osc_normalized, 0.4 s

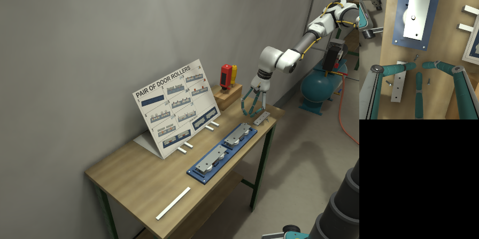R 392 -364 54, 16 1 -99, 68 -72 10, 17, tips 0 -14 199, 13 7 200, -13 8 200. Base. Camera 490 732 801, 18 -78 -60, -98 -21 -1

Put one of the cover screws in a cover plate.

[0.028, 0.080, -0.174, 0.001, 0.001, -0.014, 0.81, 0.000, 0.000, 0.000, 0.000, 0.000, 0.000, 0.000, 0.000, 0.000, 0.000, 0.000, 0.000]
